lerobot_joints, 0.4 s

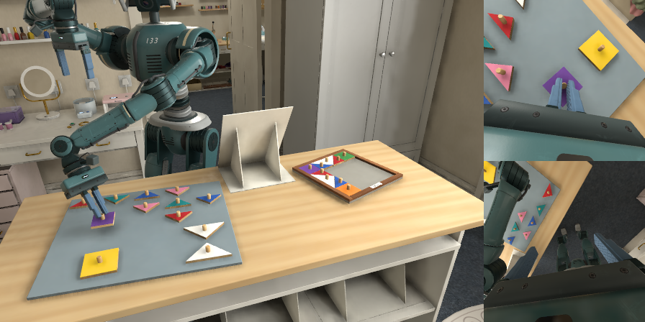R joints 119 10 -91 83 -62 97 -105, 416 18 405, 0 0 -100, 0 -100 0, 110. L joints 78 13 -106 50 -118 87 125, 601 242 69, 10 57 -82, 99 -17 0, 11. Torso joints 482. Base. Camera 1074 1006 613, -76 -47 -45, -51 86 -4
{"right_j1.pos": 118.9, "right_j2.pos": 10.1, "right_j3.pos": -91.1, "right_j4.pos": 83.2, "right_j5.pos": -62.1, "right_j6.pos": 97.1, "right_j7.pos": -105.4, "right_grip.pos": 100, "left_j1.pos": 78.1, "left_j2.pos": 13.2, "left_j3.pos": -105.9, "left_j4.pos": 50.5, "left_j5.pos": -117.8, "left_j6.pos": 87.4, "left_j7.pos": 125.1, "left_grip.pos": 10, "t1.pos": 482.0, "forward.pos": 0.0, "left.pos": 0.0, "turn_left.pos": 0.0}

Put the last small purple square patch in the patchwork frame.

{"right_j1.pos": 118.9, "right_j2.pos": 10.1, "right_j3.pos": -91.1, "right_j4.pos": 83.2, "right_j5.pos": -62.1, "right_j6.pos": 97.1, "right_j7.pos": -105.4, "right_grip.pos": 100, "left_j1.pos": 80.3, "left_j2.pos": 23.9, "left_j3.pos": -105.9, "left_j4.pos": 65.4, "left_j5.pos": -117.7, "left_j6.pos": 91.2, "left_j7.pos": 131.8, "left_grip.pos": 0, "t1.pos": 482.1, "forward.pos": -0.1, "left.pos": -0.1, "turn_left.pos": 0.0}
